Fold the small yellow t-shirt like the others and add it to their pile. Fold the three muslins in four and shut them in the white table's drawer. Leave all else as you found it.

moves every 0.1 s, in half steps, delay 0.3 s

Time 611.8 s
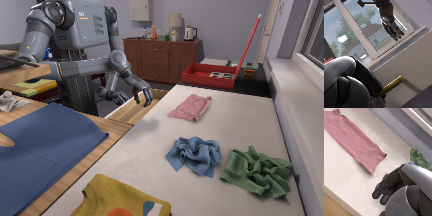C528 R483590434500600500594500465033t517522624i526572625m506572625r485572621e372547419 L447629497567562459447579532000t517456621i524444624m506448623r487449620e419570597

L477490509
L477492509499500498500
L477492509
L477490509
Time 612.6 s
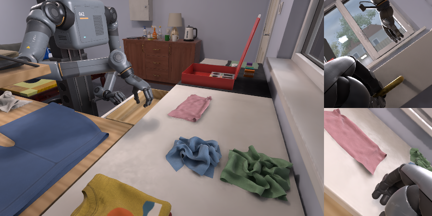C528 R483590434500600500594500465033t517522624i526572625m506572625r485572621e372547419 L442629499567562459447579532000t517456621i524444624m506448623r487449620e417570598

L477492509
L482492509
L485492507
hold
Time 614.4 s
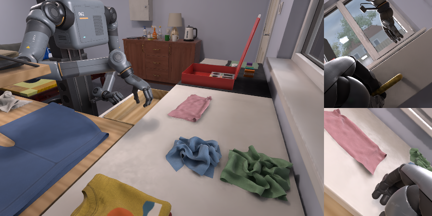C528 R483590434500600500594500465033t517522624i526572625m506572625r485572621e372547419 L440630500568561458448579531000t517453620i524445624m506449622r487452619e417570597

L493492504t501491494i500505498m500501500
L485484507t499504500i500495502m500497501r500499500
L481482507t499504499i501494501m500496501r500498500
Li500496501m500497501
L489492504t500498499m500499500r500501499
L490494503t500498499i500498500m500498499r500500499
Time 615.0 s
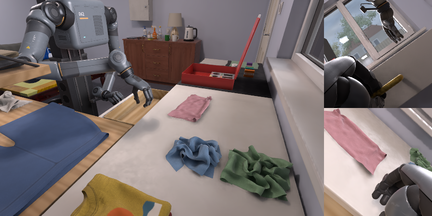C528 R483590434500600500594500465033t517522624i526572625m506572625r485572621e372547419 L440629500568561459448579532000t516458620i524443625m506447623r487450620e416570599

L490494503t501505502i501494500m500492500r499492499
Lt502505502i500496500m500494500r499491500
Lt502511503i501494500m500490500r499493498
L498498501t501506502i500499500m500497501r499494500
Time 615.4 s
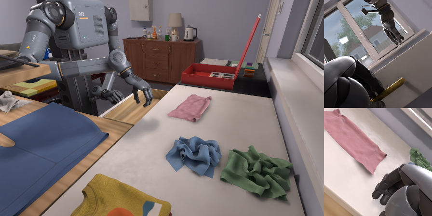C528 R483590434500600500594500465033t517522624i526572625m506572625r485572621e372547419 L439628501567561458448579532006t515463620i525439625m506442624r487445621e416569599

L500498500t500508501i500495500m500494501r499493500
L500498500
L497496502i500497500m500497500
L490490506r500499501
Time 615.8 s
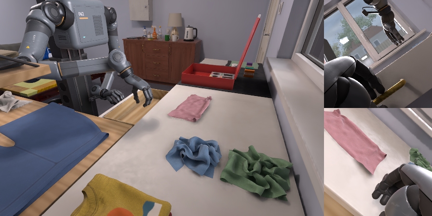C528 R483590434500600500594500465033t517522624i526572625m506572625r485572621e372547419 L437627501568561458448579532022t517472623i525434625m506433624r486435620e416569600

L486488508
L486488508
L486488508
L486488508r500499500
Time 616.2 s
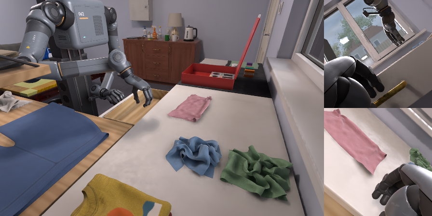C528 R483590434500600500594500465033t517522624i526572625m506572625r485572621e372547419 L436625502568561458448579532029t517476623i526430625m506430625r485430621e415569601

L491480508501500502500t500501500
L499468510502500503500
L506462513505500504500t500501500i500499500m500499500r500499500
L507460512503500505500
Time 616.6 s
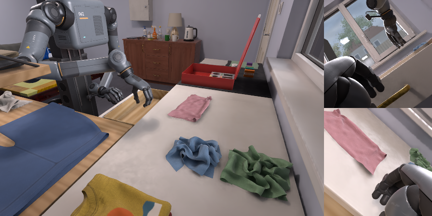C528 R483590434500600500594500465033t517522624i526572625m506572625r485572621e372547419 L433623504567561459448579532029t517476623i526430625m506430625r485430621e414568604

L506460510503500505500t500502500i500498500m500498500r500499500
L507460512503500505500m500499500
L503470510
hold
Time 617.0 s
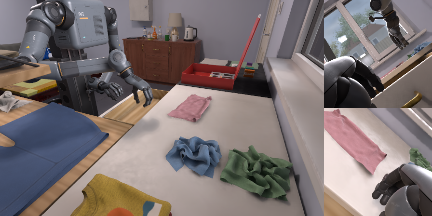C528 R483590434500600500594500465033t517522624i526572625m506572625r485572621e372547419 L434614506565565460445576534031t517477623i526429625m506429625r485429621e415565611

L500498500
hold
Lm500499500r500499500
R502490503500496500500t500499500i500501500m500501500r500501500 L518486499503500505500i500499500
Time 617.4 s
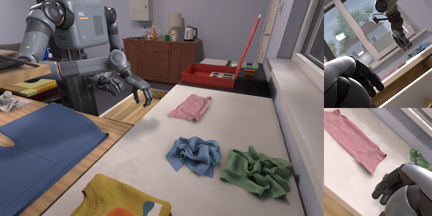C528 R483590434500600500594500465033t517522624i526572625m506572625r485572621e372547419 L434610508564567461443575535033t516478623i526428625m506428625r485428621e415563614

R504478507500492500500t501500500i500500499m500501500 L544462499507502512500
R507470508500488500500t500498500i500502500m500502500r500502500 L558446500512506516500t500502501i500498500m500498500r500498500
R506468510500486500500t500499500i500501500m500501500r500501500 L561442501510506517500t500501501i500500499m500499500r500499500
R506468510500486500500t500497500i500503501m500502500r500502500 L562442498510504517500t500502500i500498500m500498500r500498500
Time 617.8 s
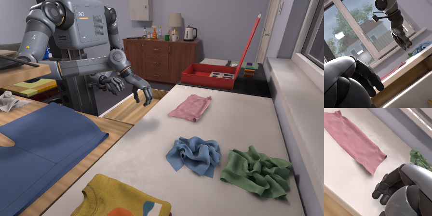C528 R483587435500600500595500468034t517522624i526572625m506572625r485572621e373546419 L439606508561570463440571537034t516478623i526427625m506428625r485428621e417562617

R506468510500486500500t500499500i500500501m500500499r500501500 L562444498512504516500t501500500i500501500m500501500r500500499
R506466510500488500500t500497500i500502500m500502500r500502500 L562444498512506516500t500502500i500497500m500498500r500498500
R506468510500488500500r500502500 L560444499510506517500t500502500i500498500r500498500e533490508
R506472510502486499500 L564448494511508514500e546492498
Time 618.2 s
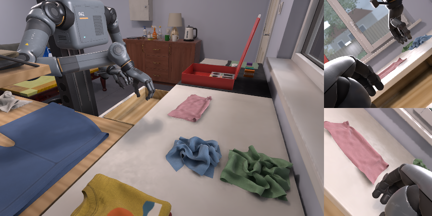C528 R485580437500600500598500478038t517520624i526574625m506574624r485574621e375543416 L452594507549581468433559546038t517480624i526426625m506426625r485426621e421557623

R506476510502484499500t500501500r500499500 L566458486512512512500t500500499i500501500m500500499r500500499e558494491
R506478510500484500500t500499500i500501500m500501500r500501500 L568462478511516510500t500501500i500499500m500499500r500499500
R504480511499484498500 L569464475511518510500
R504482511501484497500t500499500r500501500 L568464478513518511500i500499500
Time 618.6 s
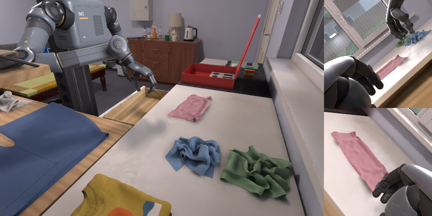C528 R486574440500600500599500489041t517518624i526575625m506575625r485576621e376539414 L466583506537589472431546555041t517482624i526425625m506425625r485424621e431555623

R504480511502484499500 L568464478513518511500
R504480511500484500500 L567464476512518512500e590460479
R504482511499484498500 L568464478512518512500e588450480
R504482511501484497500 L568466478513518511500e582448477
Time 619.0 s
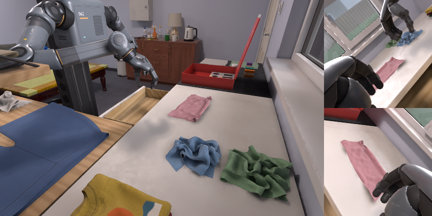C528 R487570442501600500600499501042t517517624i526576625m506576625r485576621e378537413 L481575500526594476436535568042t516483624i526424625m506424625r485424621e449551618

R504480511502484499500 L568466478513518511500e575446473
R504480511500484500500 L567464476512518512500e567444471
R504480511499484498500 L567464476512518512500
R504480511501484497500t500499500i500501500m500501500r500501500 L568466478511518510500t500501500i500499500
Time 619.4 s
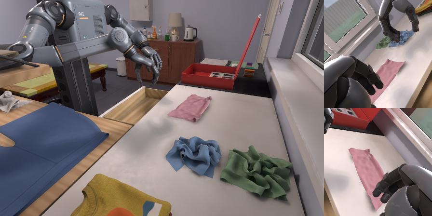C528 R488565445502600500599498514042t517517624i526576625m506576625r485576621e379535411 L496567495516597483444523580042t516483624i526424625m506424625r485424621e467540612

R504480511502484499500 L568464478511518510500
R505484509500490500500 L548472483510512508500
R502494503500496500500 L520488490
hold
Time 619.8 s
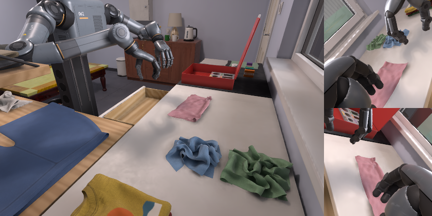C528 R489561447503600501596496526043t517517624i526577625m506577625r485577621e382532410 L511560490506599491454511588043t516483624i526423625m506424625r485424621e479528604

hold
hold
hold
L500500500
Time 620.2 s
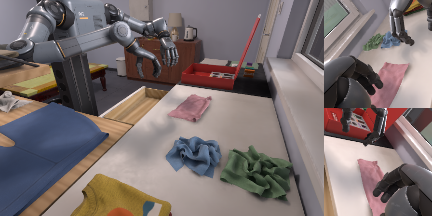C528 R490560448503600501596496528044t517517624i526577625m506577625r485577621e382532410 L514558489504600493456509589044t516484624i526423625m506424625r485424621e481526602

R502502499
hold
hold
hold
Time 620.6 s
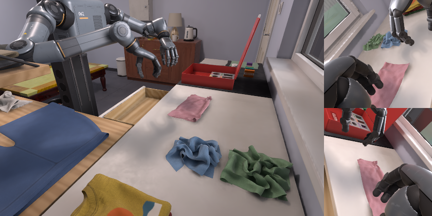C528 R490561448503600501596497528044t517517624i526577625m506577625r485577621e382532410 L514558489504600492456509589044t516484624i526423625m506424625r485424621e481526602

B505500500
B517500500
B533500500
B545500500
B550500501
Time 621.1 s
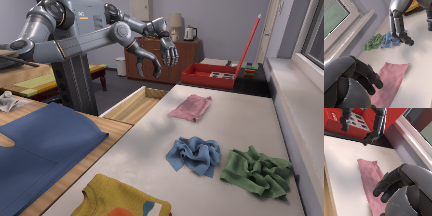C528 R491560447504600501596496528044t517517624i526577625m506577625r485577621e385532409 L514557489505600492456509589044t516484624i526423625m506424625r485424621e484526601

B548500501
B538500500
B523500500
hold
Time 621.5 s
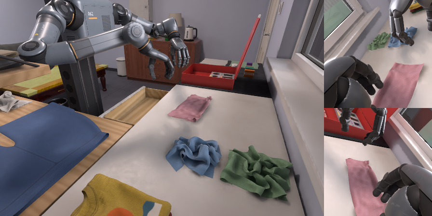C528 R510561439503600501596497528044t517517624i526577625m506577625r485577621e404532401 L534558481504600493455508589044t516484624i526423625m506424625r485424621e503526593

hold
hold
hold
hold
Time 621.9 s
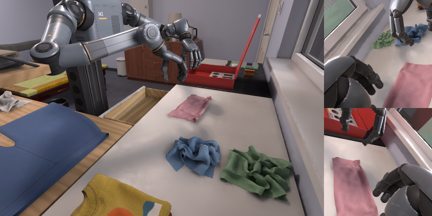C528 R518561436503600501596497528044t517517624i526577625m506577625r485577621e410532399 L542558478504600493455508589044t516484624i526423625m506424625r485424621e508526591

hold
hold
hold
R498502501 L498502501
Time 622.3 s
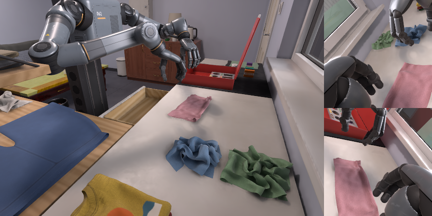C528 R517561436503600501596497528044t517517624i526577625m506577625r485577621e410532399 L541558478504600492455509589044t516484624i526423625m506424625r485424621e508526591

R500512500e500512500 L500512500e500512500
R502528499e500528500 L502528499e500528500
R500542500e500540500 L500542500e500540500
R500550500e498546501 L500550500e498546501
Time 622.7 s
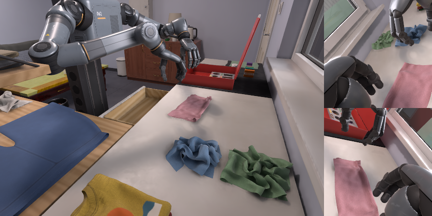C528 R517561437503600501596496528044t517517624i526577625m506577625r485577621e410533399 L541558478504600492455509589044t516484624i526423625m506424625r485424621e508527591

R500550500e498546501 L500550500e498546501
R500544500e500542500 L500544500e500544500
R500542500e500542500 L500542500e500542500
R500540500e500542500 L500540500e500542500
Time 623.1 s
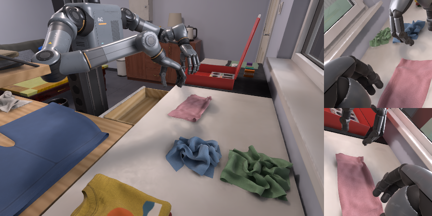C528 R517571436503600501596497528044t517517624i526577625m506577625r485577621e409542399 L541568478504600493455509589044t516484624i526423625m506424625r485424621e508537591

R500540500e500542500 L500540500e500542500
R498538501e500542500 L498540501e500542500
R500530500e502538499 L498530501e502536499
R500516500e503522498 L500514500e502522499
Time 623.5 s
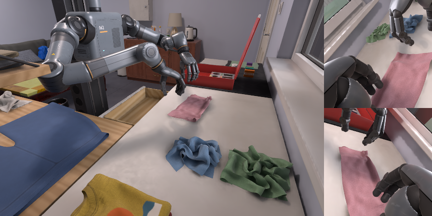C528 R517580436503600501596496528044t517517624i526577625m506577625r485577621e409552399 L541578478504600492455509589044t516484624i526423625m506424625r485424621e508546591

Le502506499
hold
hold
hold
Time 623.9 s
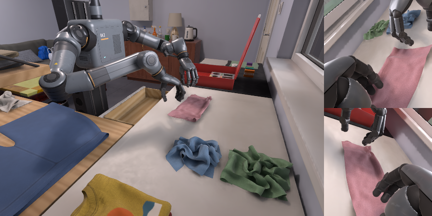C528 R517586436503600501596497528044t517517624i526577625m506577625r485577621e410557399 L541583478504600492455509589044t516484624i526423625m506424625r485424621e508551591

R507504508500488500500 L513506487500514500500
R514506515500476500500 L527510475500528500500
R518506517500472500500 L534510468500532500500
R518508517500470500500 L534510468500532500500
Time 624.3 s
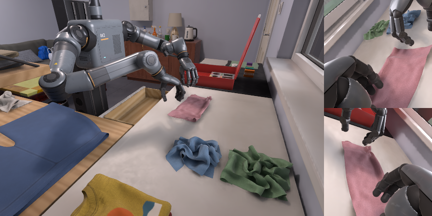C528 R517586437503600501596497529044t517517624i526577625m506577625r485577621e410557399 L541583478504600492457509590044t516484624i526423625m506424625r485424621e509550590

R515508517500470500500 L534508470500532500500
R515506517500472500500 L532508471502532499500
R515506517500472500500 L532510471502532499500
R515508517500472500500 L534510470500532500500
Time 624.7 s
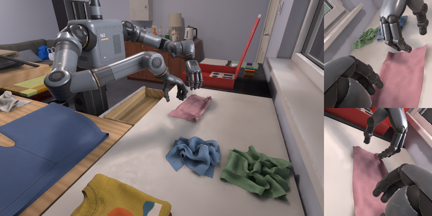C528 R521587440503600501587497549044t517517624i526577625m506577625r485577621e416556399 L548585471502600492480508598044t516484624i526423625m506424625r485424621e513548581

R516508516502472499500 L533508469500532500500
R516506516500472500500 L531508470500530500500
R519510524500476500500 L517512471499526498500
R525514529500480500500 L507518473499522498500
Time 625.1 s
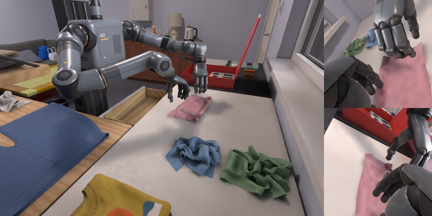C528 R524589444502600502574497567044t517517624i526577625m506577625r485577621e423556401 L556587464500600493504507600044t516484624i526423625m506424625r485424621e516545567

R526516531500482500500 L502520473500518500500
R527514530500482500500 L502520473500518500500
R527516530500482500500 L501520471501520497500
R527516530499482498500 L501520471501518497500
